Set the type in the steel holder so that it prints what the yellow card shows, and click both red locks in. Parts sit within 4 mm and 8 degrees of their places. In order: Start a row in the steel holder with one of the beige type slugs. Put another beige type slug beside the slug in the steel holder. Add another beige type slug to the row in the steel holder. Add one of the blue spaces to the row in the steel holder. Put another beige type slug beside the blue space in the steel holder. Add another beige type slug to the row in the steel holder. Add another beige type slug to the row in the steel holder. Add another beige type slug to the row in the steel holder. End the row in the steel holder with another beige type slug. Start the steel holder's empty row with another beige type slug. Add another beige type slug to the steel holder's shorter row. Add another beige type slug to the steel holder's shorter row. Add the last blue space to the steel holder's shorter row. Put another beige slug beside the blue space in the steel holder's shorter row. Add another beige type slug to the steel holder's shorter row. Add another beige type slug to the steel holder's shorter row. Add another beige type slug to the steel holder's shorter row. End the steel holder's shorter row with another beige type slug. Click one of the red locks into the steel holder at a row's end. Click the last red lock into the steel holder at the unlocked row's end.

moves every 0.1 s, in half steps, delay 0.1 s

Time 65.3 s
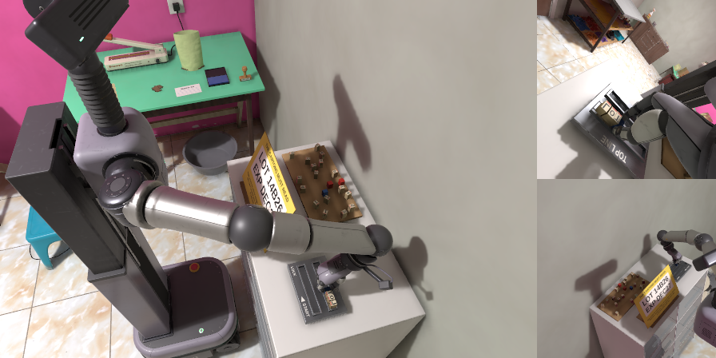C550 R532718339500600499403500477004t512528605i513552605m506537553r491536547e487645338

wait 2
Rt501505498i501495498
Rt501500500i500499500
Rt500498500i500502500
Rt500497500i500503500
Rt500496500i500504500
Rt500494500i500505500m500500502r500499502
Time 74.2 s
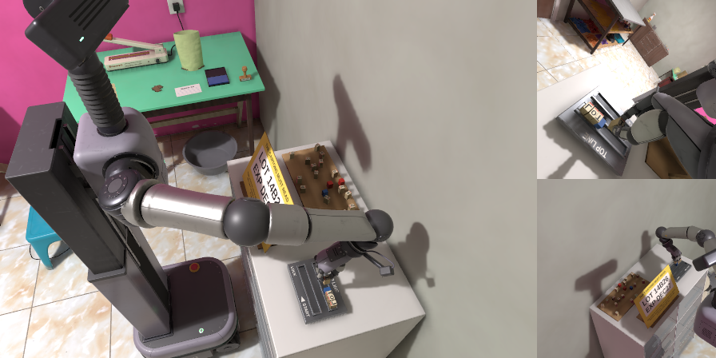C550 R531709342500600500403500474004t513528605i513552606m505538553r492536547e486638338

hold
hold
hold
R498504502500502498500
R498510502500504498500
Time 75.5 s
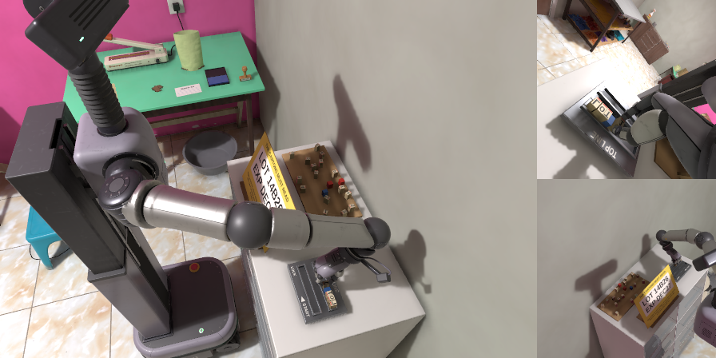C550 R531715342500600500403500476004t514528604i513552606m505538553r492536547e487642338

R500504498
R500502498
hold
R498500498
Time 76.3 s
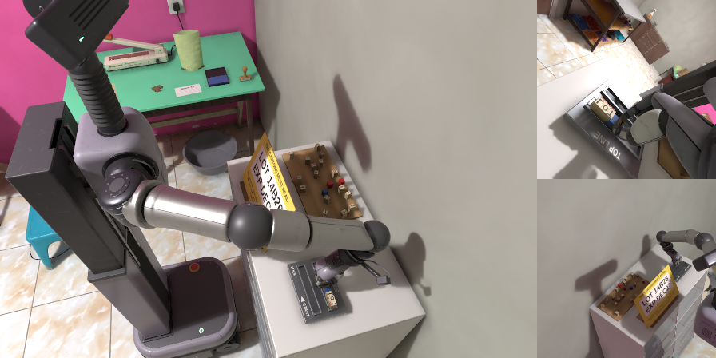C550 R531717341500600500403501476004t513528604i513552606m505538553r492536547e487643338

hold
hold
hold
Rt501505499i501494498
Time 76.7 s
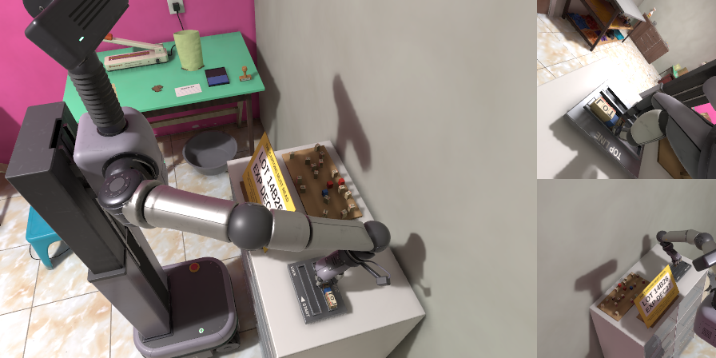C550 R531717341500600500403500477004t513528604i513551606m505538553r492536547e487643338

Rt501500500i500499500
Rt500498500i500502500
Rt500498500i499503500
Rt500497500i500504500
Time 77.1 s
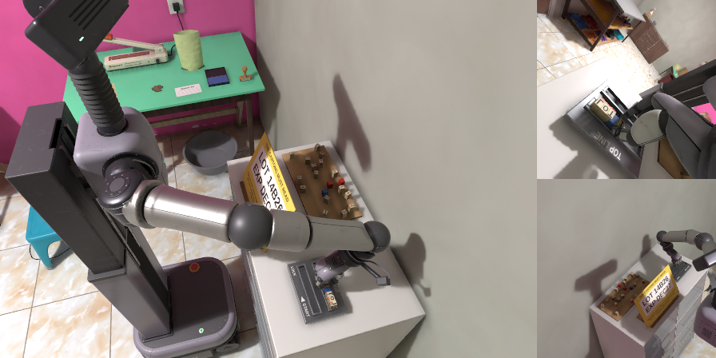C550 R531717341500600500403500477007t513526604i513553606m505538553r492536547e487643338

Rt500495500i500505500m500500502r500499502
Rt500497500i500503500m500499505r500499504
Rt500498500m500499504r500498506
Rm500499504r500499505
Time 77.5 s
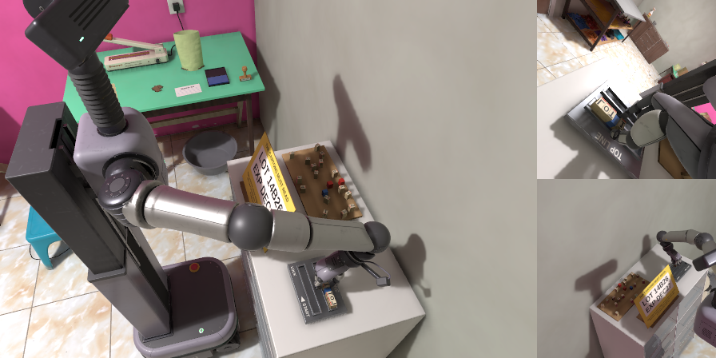C550 R531717341500600500403500477013t513522604i513558606m505537556r492534551e487643338

Rm500500502r500499504
R498492502m500500502r500500503
R498484502m500500502
R497474510
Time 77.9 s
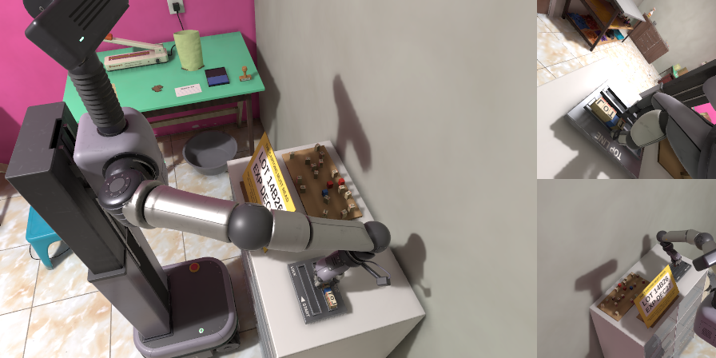C550 R531717341500600500403500477013t513522604i513558606m505537558r492534555e487643338

R496464524500500498500m500500502
R492460553502502496500m500500502
R487462583501504494500
R484470616501506492500m500500502
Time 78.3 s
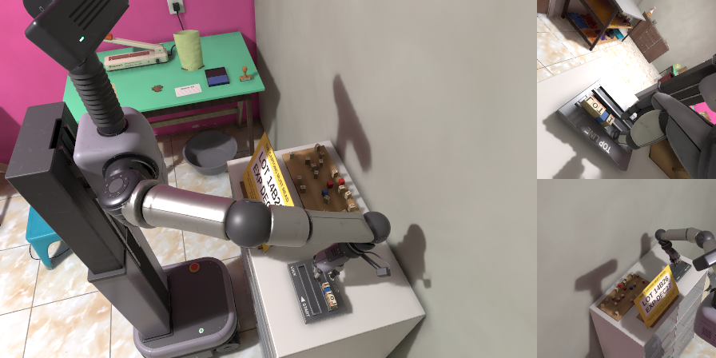C550 R531712346502600501403502477013t513522604i513558606m505537561r492534555e487640338

R480478638501508492500
R479484654503510490500
R477490660503510490500
R478492662503510490500
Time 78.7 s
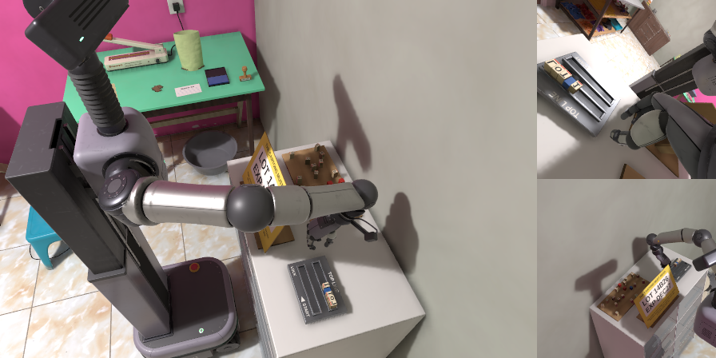C550 R528708368507600501402507482013t513522604i513558606m505537562r492534555e487635343

R476496663501510490500e511490583
R476500665501510490500
R476504665501508490500
R477506656503508490500
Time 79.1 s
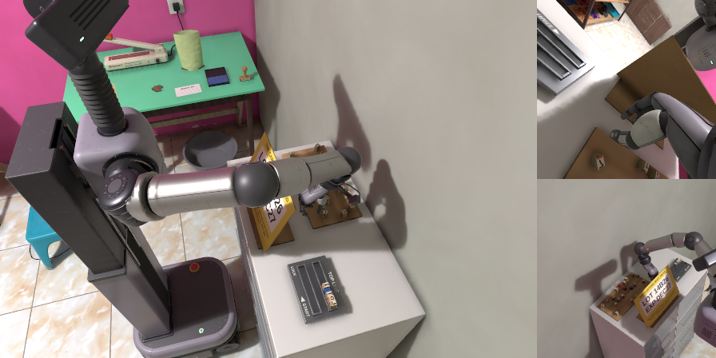C550 R525708397514599501402514488013t513522604i513558606m505537562r492534555e489634360

R480510640503508490500e503526580
R482510618e498528568
R486512592501506494500e499530556
R488512569e494520547
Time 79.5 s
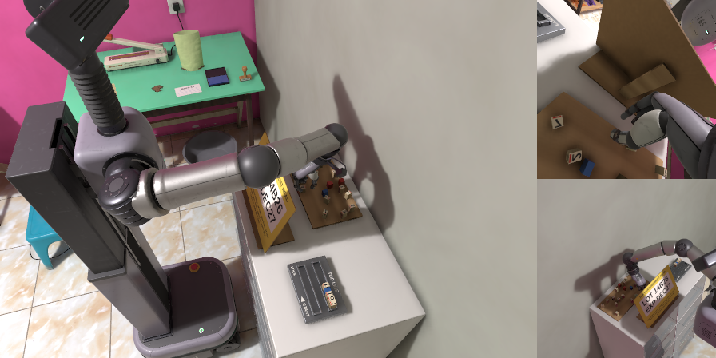C550 R522710416518598501402518491013t513522604i513558606m505537562r492534555e490637370

R492512549502504496500e497516534
R493512531
R496510518
R497508510
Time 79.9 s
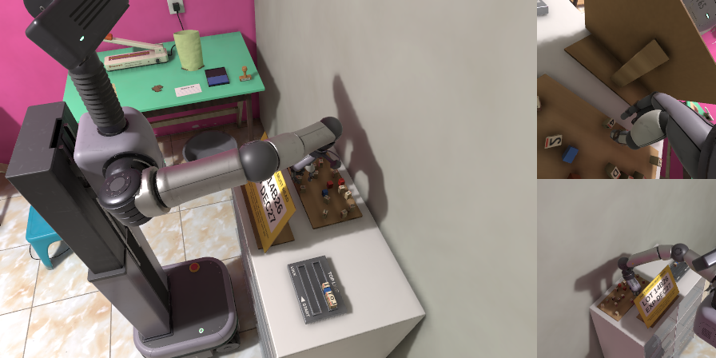C550 R521712424519598501402520493013t513522604i513558606m505537562r492534555e489640377

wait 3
R498500500
hold
hold
R498502496
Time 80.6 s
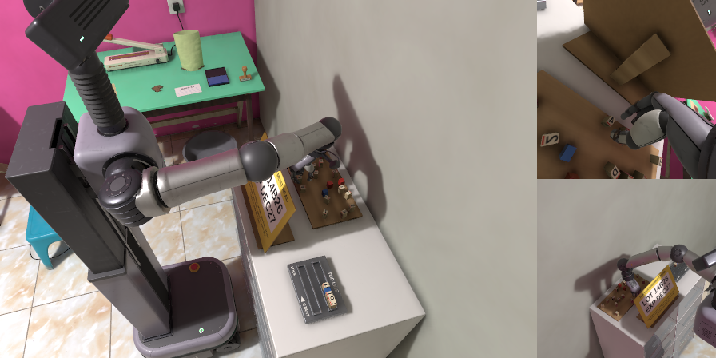C550 R521713425520598502402520493013t513522604i513558606m505537562r492534555e489641378

R498504494
R497508490
R495510490
R495512492
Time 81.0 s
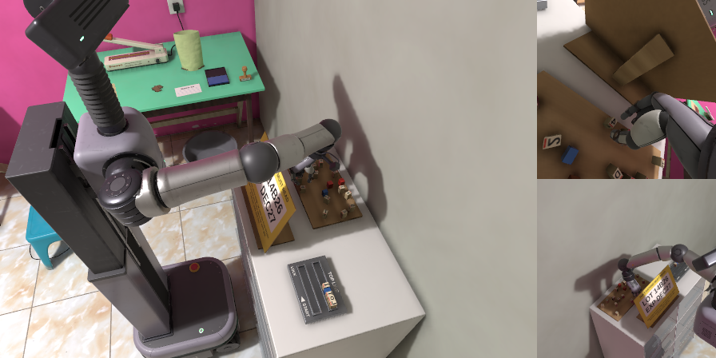C550 R521714423520598502402520493013t513522604i513558606m505537562r492534555e489641377

R498514496
R498520498
R498524500
R498522500
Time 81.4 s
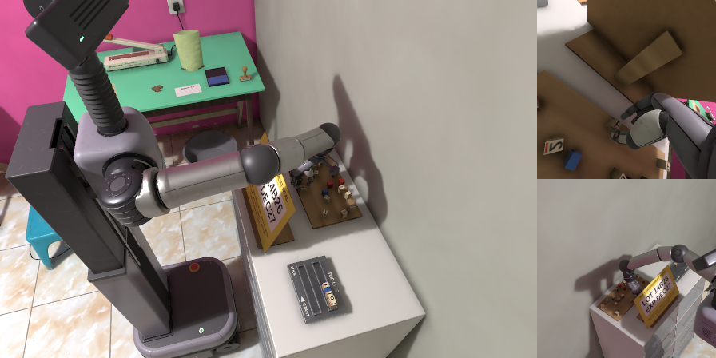C550 R521717423520598501402520493013t513522604i513558606m505537562r492534555e489642376

R498514500t500504500i500494499
Rt500505500i500493499
hold
Rt500504500i500495500
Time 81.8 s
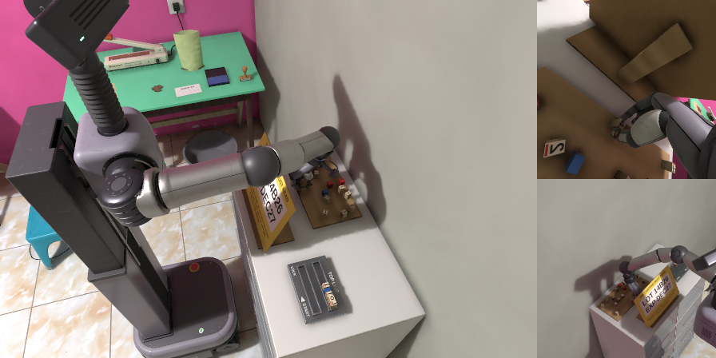C550 R521719423520598502402520493007t513525605i513553605m505537562r492534555e490644377

Rt500502499i500498499
R498500502t501507498i501494498m500500498r500500499
R498498502t501510497i502491497m500500497r500500497
R498490502
R498476500m500500497
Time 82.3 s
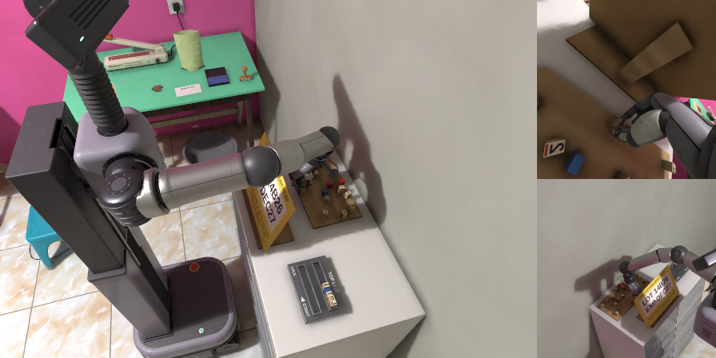C550 R521719423520598502402520493005t513526604i513551605m505537561r492534554e490644377

R498458500i501491497m500500497r500500498
R498438498500498500500r500500498
R499414488500486500500m500500497r500500498
R502394472498468500500
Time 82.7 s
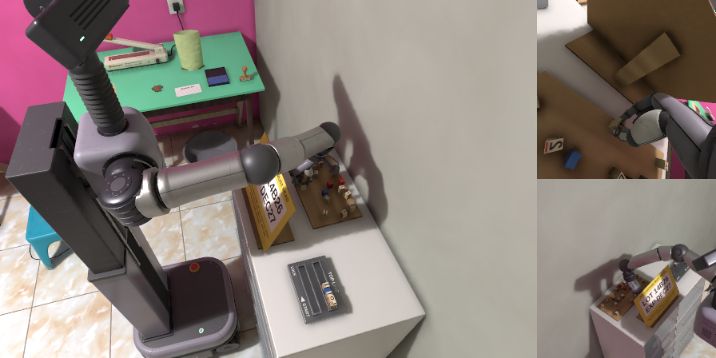C550 R521714423520598502402520493004t513527604i513551605m506537557r492534551e489641376

R504390450498440500500m500500498r500500498
R506398429498416502500m500500498
R507416415498400502500
R508434409498392504500m500501498r500501498
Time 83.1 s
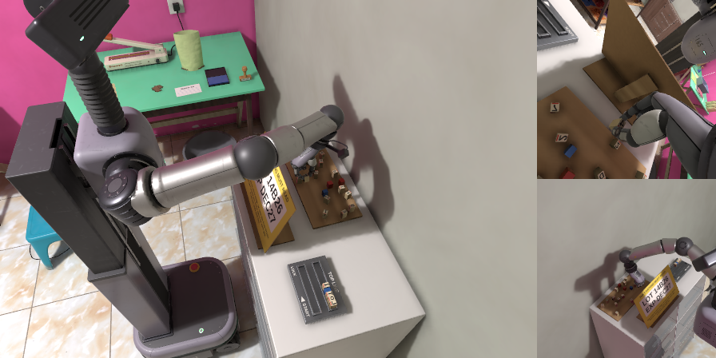C550 R522696415518598508410520460004t513527604i513551605m506537555r492534549e487628369

R510450407496388502500
R510460407496386502500
R510470407496384502500
R510476407496384502500r500501499
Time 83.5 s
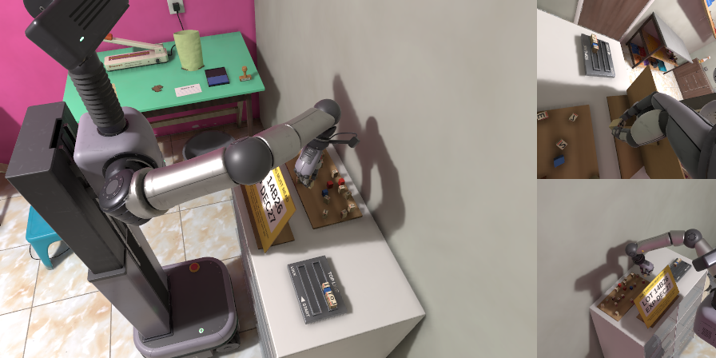C550 R524688402511598515444518419005t513527604i513551605m506538553r492535547e486623361

R510484407494384501500
R510490409494384501500
R510496409496384498500
R510500409496384498500
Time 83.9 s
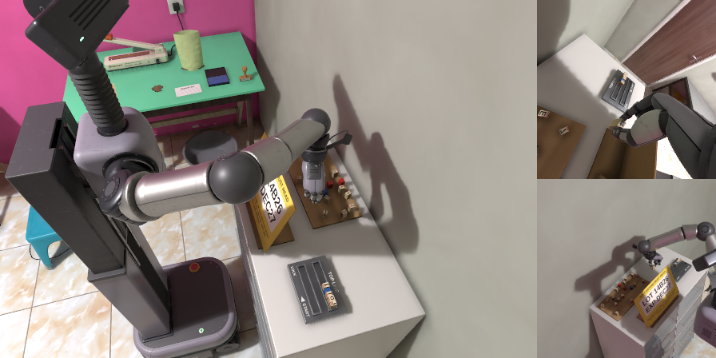C550 R526685386500599516504516401005t513527604i513551605m506538553r492536547e481618345

R509506411496384498500
R509512411496384498500
R509518413496384498500
R509526413498384496500
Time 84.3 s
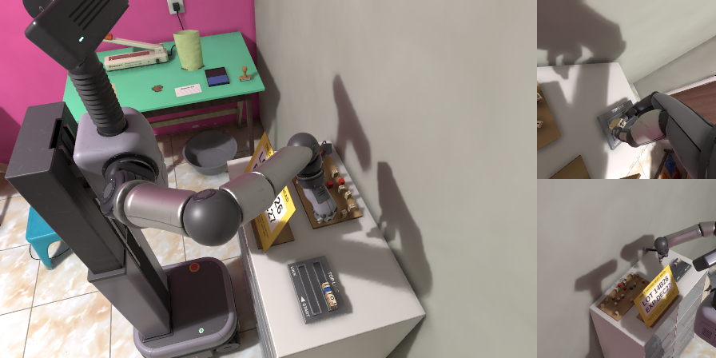C550 R527686371491599511563515424005t513527604i513551605m506538553r492536547e472620325

R507536413498386496500
R507546413498388496500
R507556421498398496500
R506564433500412496500
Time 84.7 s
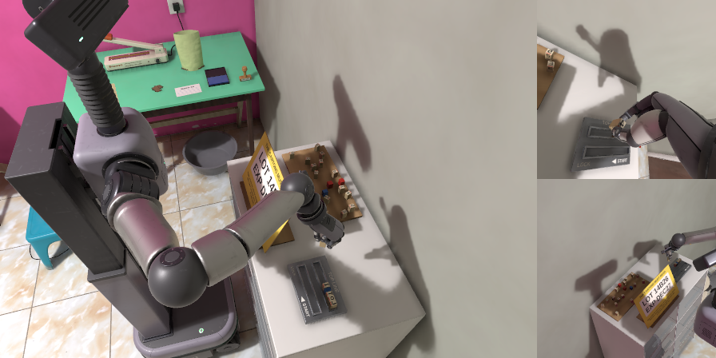C550 R529692356487599504596513477005t513527604i513551605m506538553r492536547e459632306

R506566449500434496500
R503564466500454496500
R500552480500472498500
R499540488500484498500
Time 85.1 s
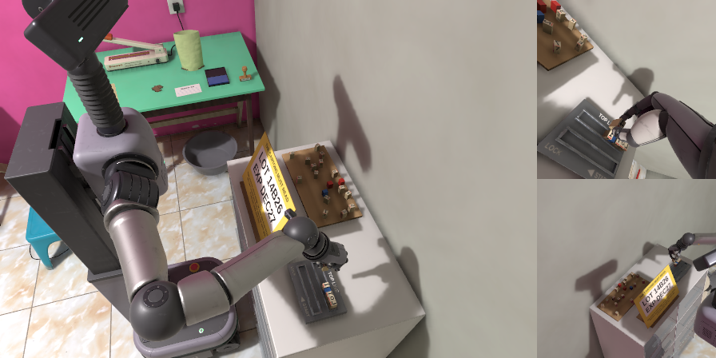C550 R530702346489599499598511518005t513527604i513551605m506538553r492536547e452643299

R500526496
R500518498
R500512500
hold
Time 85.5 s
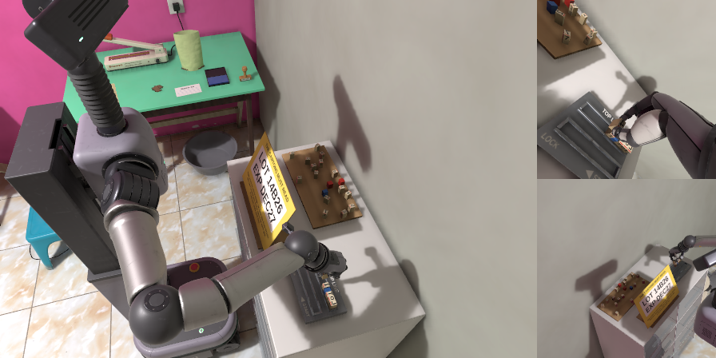C550 R530708345490599498596511525005t513527604i513551605m506538553r492536547e451645299

R498502502
R498500502
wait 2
R500506502498498502500
R502514502
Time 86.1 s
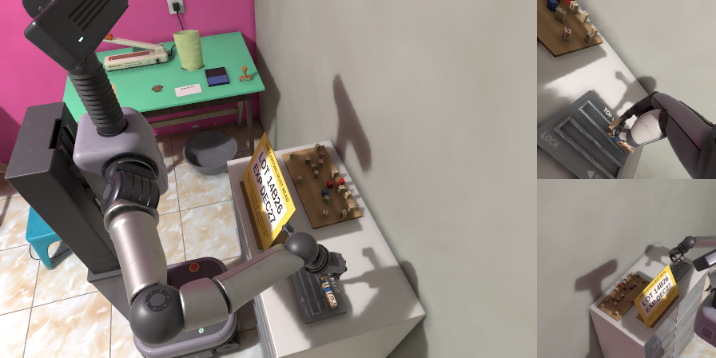C550 R530709345490599498596511525005t513527604i513551605m506538553r492536547e452645299

R502520502
R500524502500500502500
R500526502
R498524502
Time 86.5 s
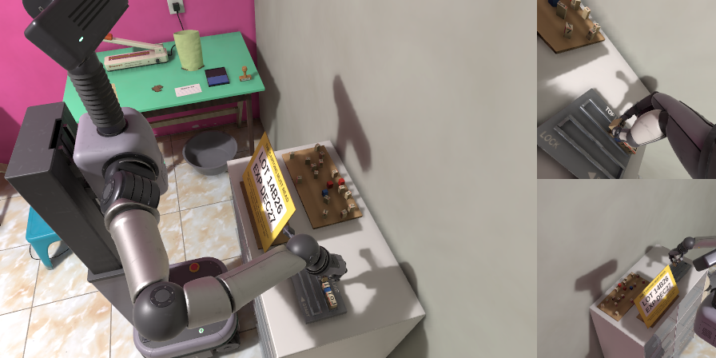C550 R530712345488599497596512526005t513527604i513551605m506538553r492536547e453644299

R500522502
R498518502
R500514500
hold
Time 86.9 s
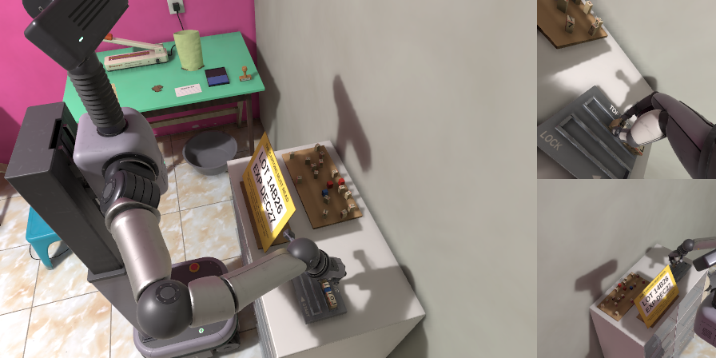C550 R530716345488599497596512526005t513527604i513551605m506538553r492536547e455644300

R500506498
R500502498
R500502498
hold
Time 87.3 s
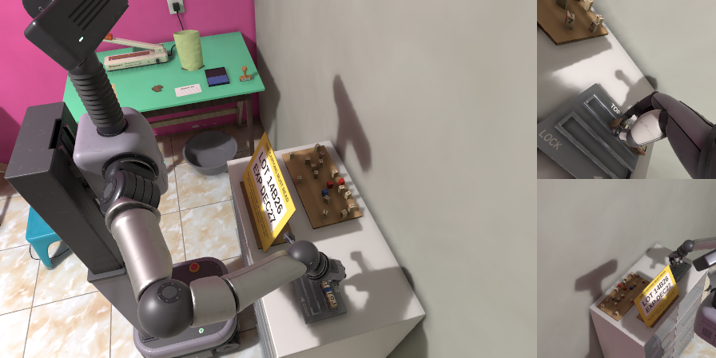C550 R530717344488599497596512525005t513527604i513551605m506538553r492536547e455644300

hold
R500502500
hold
hold
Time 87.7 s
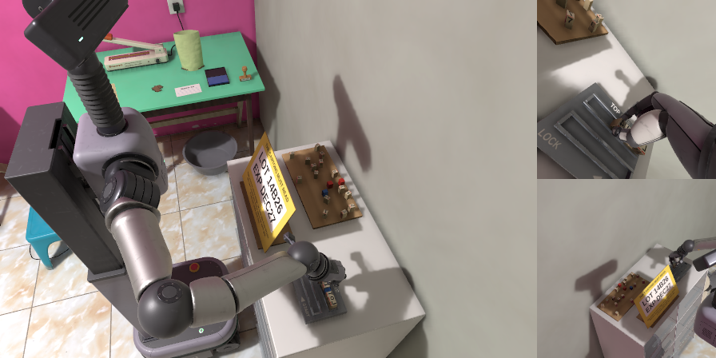C550 R531717344488599497596512525005t513527604i513551605m506538553r492536547e455644300

hold
Rt501504499i501496499
Rt499500500i500500501
Rt500498500i500502500
Rt500497500i500503500
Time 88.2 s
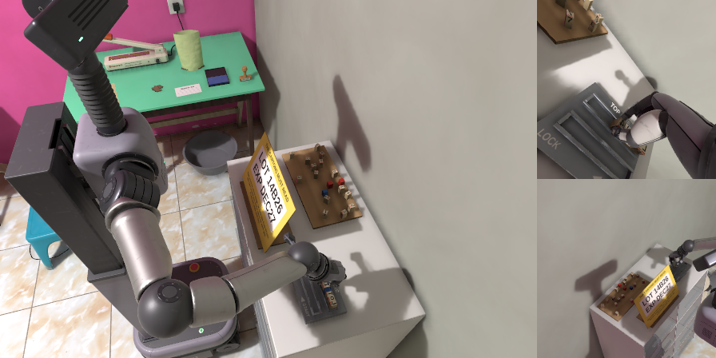C550 R531717344488599497596512526006t513526604i513552606m506538553r492536547e455644300

Rt500497500i500503499
R498498502
Ri499502500m500499503r500499503
Rt500499500i499502500m500500505r500498505
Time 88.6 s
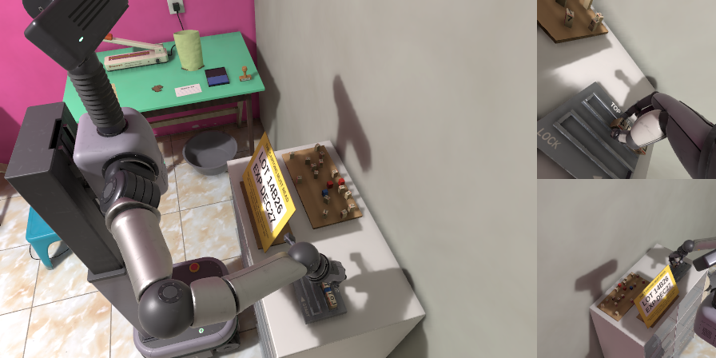C550 R531718344488599497596512525011t513523604i513555605m506538553r492536547e455644300

R498492502t500499500m500500505r500498507
R498484502m500500502
R498466504t500499500m500500502r500500504
R499444506500504500500
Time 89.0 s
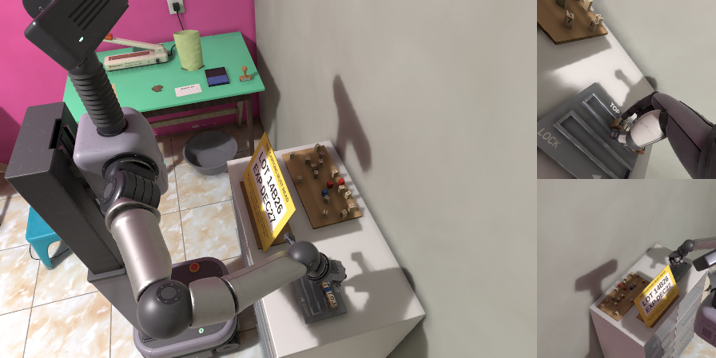C550 R531716344488599497596512526012t513522604i513557605m506537558r492533553e454644300

R493420513500516500500
R488398527500534500500m500500502r500500501
R482390544498556500500
R477390562498578502500
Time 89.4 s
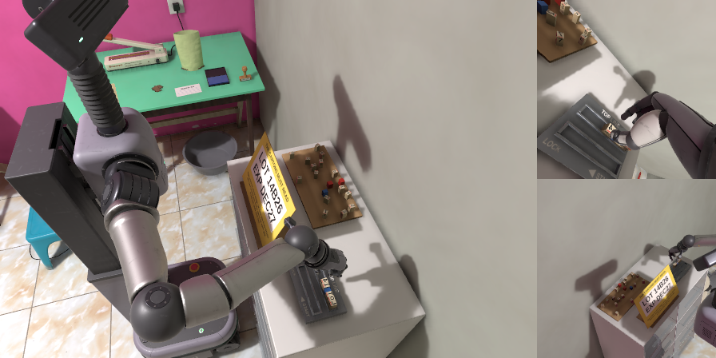C550 R530704346488599499598512515013t513522604i513557605m506537560r492534555e452644299

R476400574498594502500m499500502
R477416582500606502500
R477430586500612500500
R479444586500614500500m500500501
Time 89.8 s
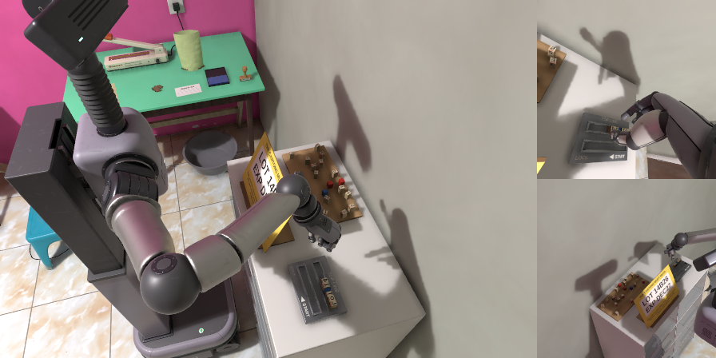C550 R526688358487599505592514464013t513522604i513557605m505537561r492534556e458631306

R481452588500616500500e570424619
R483460588500616500500
R485466590502616500500
R488472591502616500500
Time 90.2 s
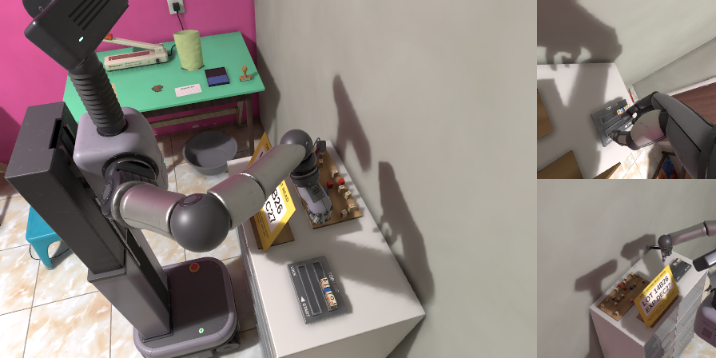C550 R523680372493599512552514416013t513522604i513557605m505537562r492534556e470617324

R490478591502616500500
R492482591502616500500
R494486591502616500500
R496490591502614500500
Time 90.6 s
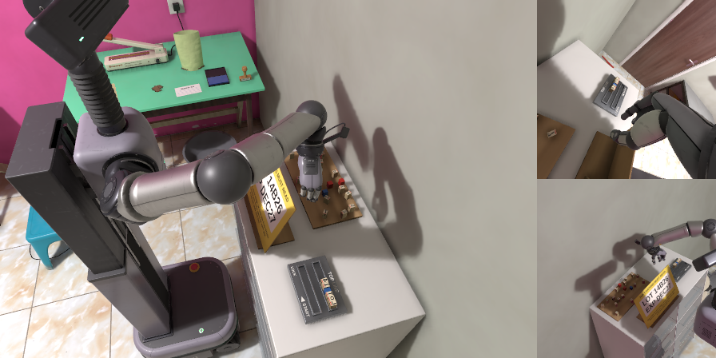C550 R522677388503599515482515403013t513522604i513557605m505537562r492534556e479614348

R500494590502614500500
R502498590502616500500
R506500590502616498500
R508504590502616498500
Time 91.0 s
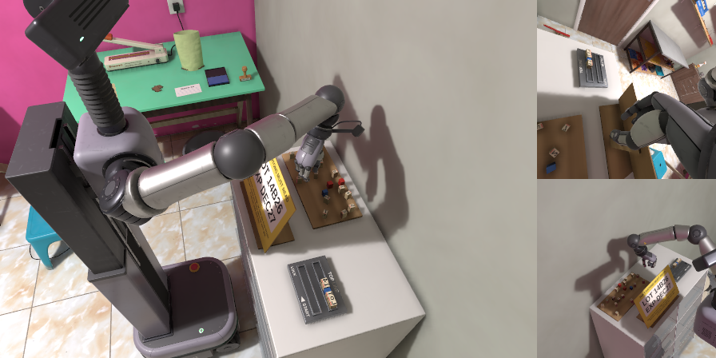C550 R523676400511599512433516428013t513522604i513557605m505537562r492534556e483617360

R509508588500616498500
R511512587500616498500
R516516589500616498500e512550549
R518520589502616498500e517556535
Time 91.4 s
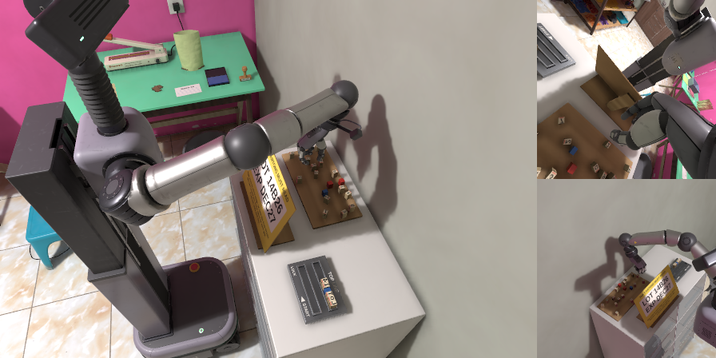C550 R525678414517598502403517483013t513522604i513557605m505537562r492534556e485623371

R522526589502616498500e516560525
R523530586502616498500e516556521
R529538586500614498500e508554521
R531546586500614498500e506546524
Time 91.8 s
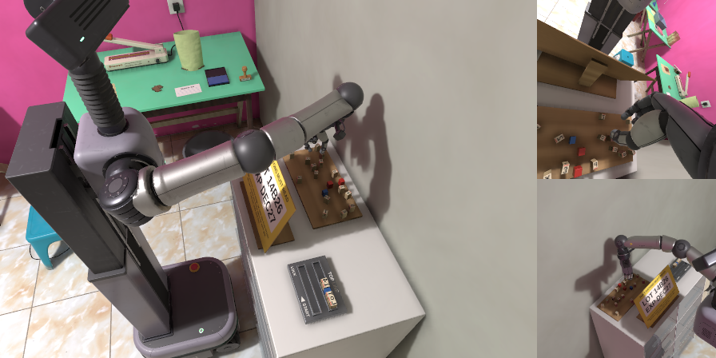C550 R529682428516598491413518545013t513522604i513557605m505537562r492534556e487632377

R535556585500614498500
R537570583500612498500
R539580577500604498500
R536590565500588498500
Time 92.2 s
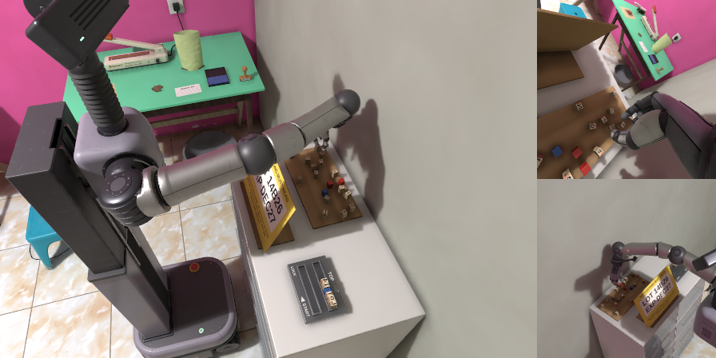C550 R534692441507598482456519588013t513522604i513557605m505537562r492534556e488640382

R528588550500568496500
R521582532500546496500
R514566519500528496500
R507550509500514498500
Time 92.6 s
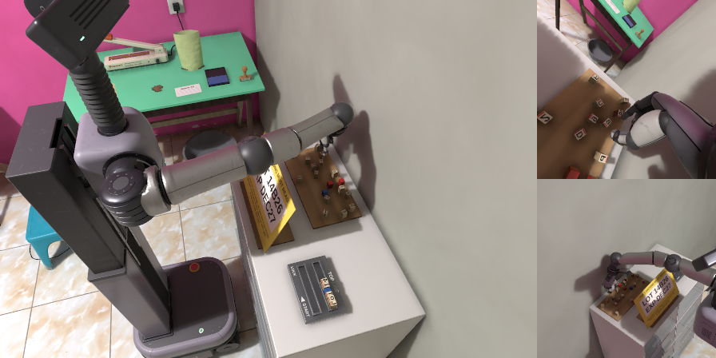C550 R539706449501598480492520598013t513522604i513557605m505537562r492534556e486648389

R502536506
R500524502500502498500
R498516502
R500508500
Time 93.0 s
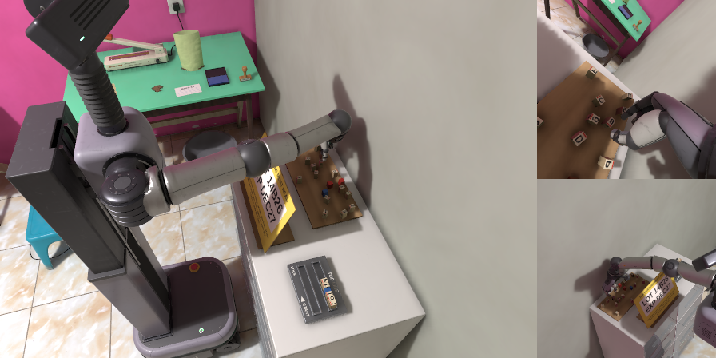C550 R539712450500598480496520598013t513522604i513557605m505537562r492534556e485653392

hold
hold
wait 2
R494502501
R490504503
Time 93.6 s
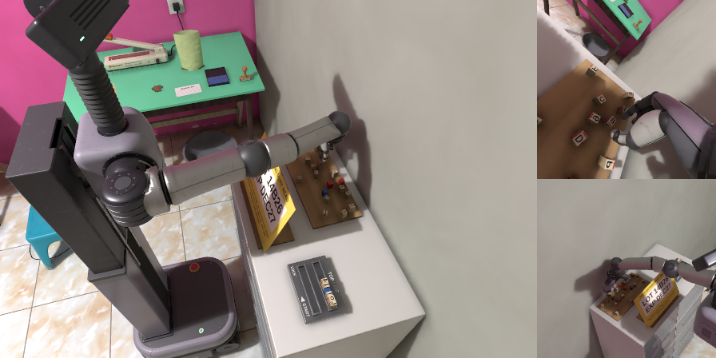C550 R540713450501598480496520598013t513522604i513557605m505537562r492534556e485654392

R488508501
R486510501
R488514503
R492516503
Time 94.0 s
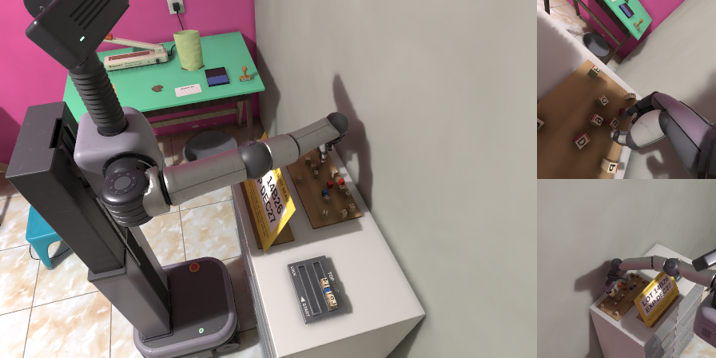C550 R538714450501598480496520598013t513522604i513557605m505537562r492534556e486653390

R496520502
R496522500
R498520500
R498514500t500504500i500497500
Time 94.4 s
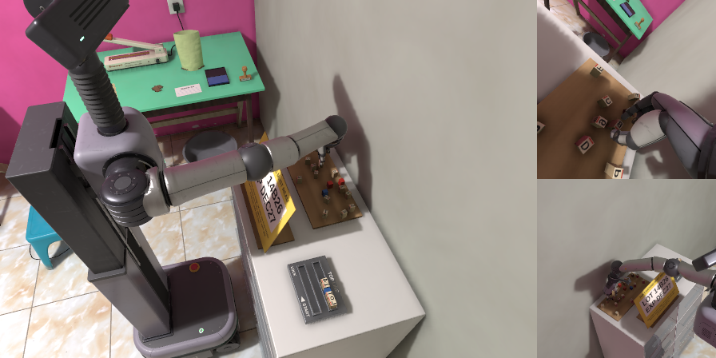C550 R538717451501598480496520598013t513522604i513557605m505537562r492534556e486655390

R498508500i500496500
Rt500504500
Rt500504500i500496500
Rt500504500i501496500
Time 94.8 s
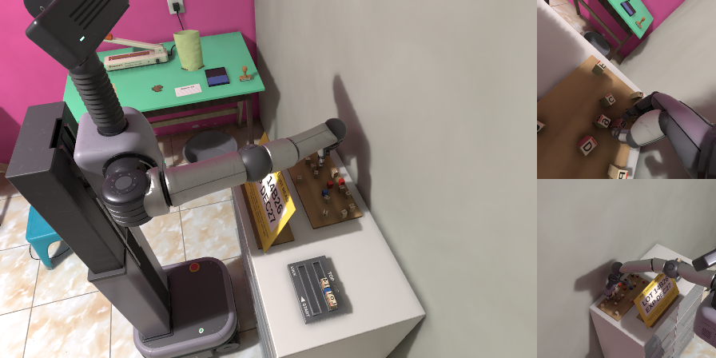C550 R538720451501598480496520598007t513525604i513554605m505537562r492534556e485656390

Rt500499500i501500500
Rt500504499i500496499m500500499r500500499
Rt501508497i501492497m500500497r500500497
R498496500t501510497i501491497
